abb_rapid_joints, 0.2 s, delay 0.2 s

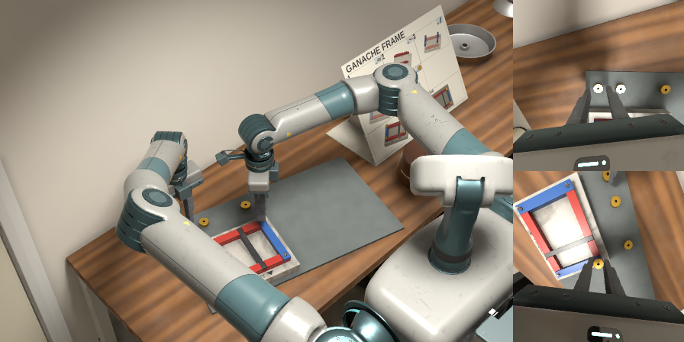R joints 89 23 -93 98 -91 87 -151, 603 -61 87, 0 0 -100, 72 -70 0, 24. L joints 100 11 -122 65 -67 68 42, 738 88 53, 0 0 -100, -9 -100 0, 38. Torso joints 657. Base. Camera -298 698 1413, 54 -45 -71, -67 -75 -3
T_ROB_R: MoveAbsJ [89.4,23.0,-92.9,97.7,-91.3,86.8,-151.0], vmax, fine, tool0;
T_ROB_R: g_MoveTo 24.3;
T_ROB_L: MoveAbsJ [100.0,11.5,-122.0,65.2,-67.3,67.7,41.5], vmax, fine, tool0;
T_ROB_L: g_MoveTo 37.6;
Set_torso [657.5];
Set_base [0.0,0.0,0.0];

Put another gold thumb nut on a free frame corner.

T_ROB_R: MoveAbsJ [88.8,23.3,-93.3,98.2,-92.0,86.3,-154.5], vmax, fine, tool0;
T_ROB_R: g_MoveTo 0.2;
T_ROB_L: MoveAbsJ [100.0,11.6,-122.0,65.5,-67.5,67.4,41.6], vmax, fine, tool0;
Set_base [0.0,-0.1,0.0];
